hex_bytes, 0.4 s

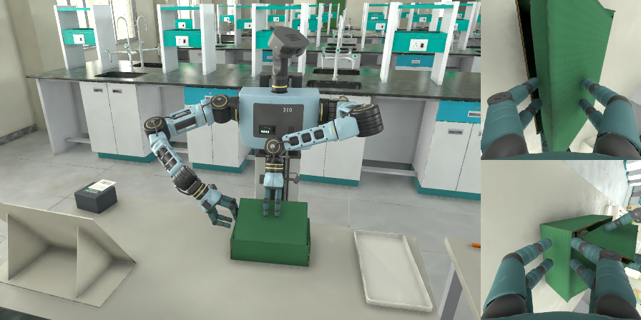R -36 696 1080, 73 67 -11, 67 -74 -9, 25, tips 18 -20 131, 19 21 131, -19 21 131, -19 -20 131. L 103 648 1050, -5 93 -37, -14 -37 -92, 58, tips 18 37 131, 19 -38 131, -19 -38 131, -19 37 131. Base. Camera 771, 0 40 92, 100 1 0

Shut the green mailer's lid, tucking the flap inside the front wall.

8037FA805800800800E7B8008008008008008008007F47FC8008008007FA7CB8147D07FE8009BA8007BE7FA80083F7F880084C8008007997FB800800800
